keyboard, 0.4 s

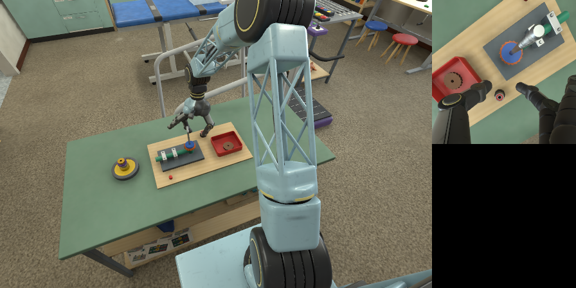R -89 732 695, -6 98 -17, -96 -1 27, 49, tips 0 -37 176, 30 124 157, 0 35 178, -30 124 157. Base. Head -20 50. Camera 1629, 0 77 64, 100 0 0

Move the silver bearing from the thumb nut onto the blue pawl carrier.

> d18 f16 w36 i7 l2 x1
